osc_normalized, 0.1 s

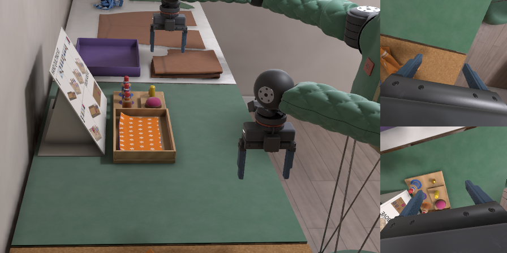R 702 -469 180, 1 0 -100, -99 11 -1, 97. L 649 428 182, 0 0 -100, -99 11 0, 95. Camera 1134 1622 891, -22 -88 -43, -97 22 6

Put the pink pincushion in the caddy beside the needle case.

[-0.040, -0.089, 0.023, 0.000, 0.000, 0.000, -0.86, 0.000, 0.001, 0.000, 0.000, 0.000, 0.000, -0.79]
